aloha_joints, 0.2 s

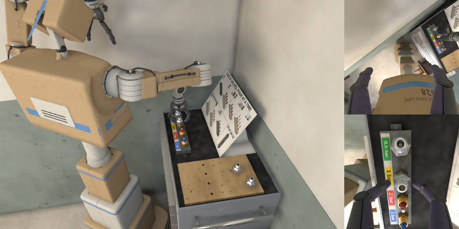R joints 80 41 -108 98 -64 -13 -152, 373 -298 72, 5 2 -100, 46 -89 1, 48, tips 0 -33 146, 0 32 147. L joints 167 -5 -127 87 -44 78 -80, 296 60 535, 0 0 -100, 0 -100 0, 126, tips 0 75 146, 0 -74 147. Torso joints 755. Base. Camera -552 -729 941, 69 36 -63, 42 -91 -6
[2.910, -0.081, -2.209, 1.513, -0.767, 1.370, -1.400, 1.00, 0.000, 0.075, 0.146, 0.000, -0.074, 0.147, 1.398, 0.720, -1.879, 1.707, -1.124, -0.222, -2.659, 0.38, 0.000, -0.033, 0.146, 0.000, 0.032, 0.147, 0.755, 0.000, 0.000, 0.000]

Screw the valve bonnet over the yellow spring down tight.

[2.909, -0.080, -2.210, 1.513, -0.766, 1.370, -1.400, 1.00, 0.000, 0.075, 0.146, 0.000, -0.074, 0.147, 1.402, 0.659, -1.881, 1.607, -1.158, -0.148, -2.682, 0.28, 0.000, -0.024, 0.146, 0.000, 0.022, 0.147, 0.755, 0.000, 0.000, 0.000]
